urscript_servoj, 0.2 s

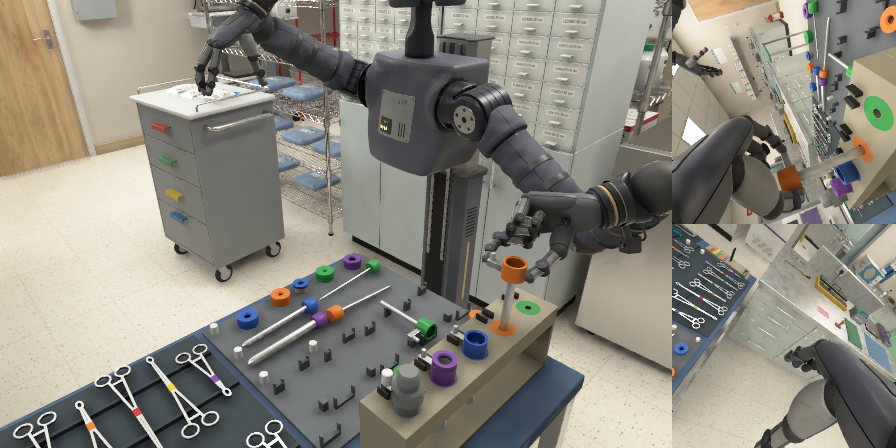R joints 121 14 -79 81 82 -98 67, 540 6 393, 0 0 -100, 100 0 0, 96, tips 15 -12 123, 21 106 124, 4 106 125, -13 107 122, -28 104 102. L joints -8 54 62 92 107 -90 -120, 413 586 223, 90 11 -41, -13 99 -2, 31, tips 16 -16 124, 16 -80 126, 6 -45 63, -10 -43 56, -22 -41 51. Torso joints 652. Base. Camera 924 926 590, -49 -74 -46, -83 56 -3
servoj([2.1041, 0.2368, -1.3834, 1.4181, 1.4375, -1.7125, 1.1617]) # right
rq_move(0) # right
set_thumb([0.015, -0.012, 0.123]) # right
set_index([0.021, 0.106, 0.124]) # right
set_middle([0.004, 0.106, 0.125]) # right
set_ring([-0.013, 0.107, 0.122]) # right
set_little([-0.028, 0.104, 0.102]) # right
servoj([-0.1422, 0.9389, 1.0779, 1.6130, 1.8665, -1.5743, -2.0926]) # left
rq_move(174) # left
set_thumb([0.016, -0.016, 0.124]) # left
set_index([0.016, -0.080, 0.126]) # left
set_middle([0.006, -0.045, 0.063]) # left
set_ring([-0.010, -0.043, 0.056]) # left
set_little([-0.022, -0.041, 0.051]) # left
set_torso([0.652])
set_base([0.000, 0.000, 0.0000])

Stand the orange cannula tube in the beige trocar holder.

servoj([-0.1513, 0.8926, 1.0740, 1.6295, 1.8460, -1.5740, -2.1497]) # left
rq_move(214) # left
set_thumb([0.017, -0.039, 0.119]) # left
set_index([0.018, -0.055, 0.121]) # left
set_middle([0.006, -0.044, 0.063]) # left
set_ring([-0.010, -0.042, 0.056]) # left
set_little([-0.021, -0.041, 0.051]) # left
set_base([0.000, 0.000, 0.0003])
